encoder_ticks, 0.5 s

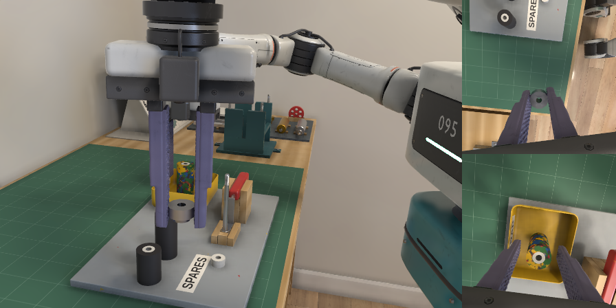R joints 107 46 -100 84 -79 93 -40, 521 -289 72, 0 0 -100, -97 23 0, 60. L joints 130 27 -112 80 -55 94 139, 487 155 198, 0 0 -100, -100 -2 0, 26. Torso joints 222. Camera 450 551 393, -3 -95 -31, -100 1 4
3266,2575,905,3000,1154,3110,1592,60,3525,2353,772,2960,1417,3121,3627,26,222

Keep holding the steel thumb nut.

3300,2548,927,2972,1177,3160,1596,60,3525,2354,772,2960,1417,3121,3627,16,222
